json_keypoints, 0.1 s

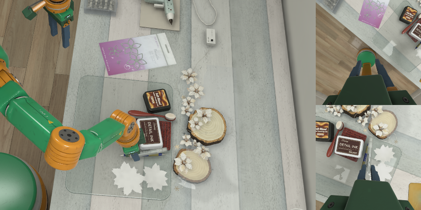R 308 -414 65, 24 -9 -97, -48 -88 -3, 14. L 325 -57 219, 1 -1 -100, 0 -100 1, 42. Camera -180 -776 1358, 43 29 -86, 72 -68 13
{"right": {"points": [280.2, -403.3, 181.1, 316.6, -399.5, 65.6, 300.4, -428.9, 64.4]}, "left": {"points": [323.9, -55.4, 338.8, 324.6, -87.8, 219.2, 324.6, -26.2, 218.4]}}

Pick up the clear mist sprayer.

{"right": {"points": [267.8, -392.9, 197.1, 303.0, -378.6, 82.8, 294.9, -396.6, 79.8]}, "left": {"points": [321.1, -61.2, 332.9, 324.5, -97.6, 215.6, 324.1, -44.3, 211.2]}}
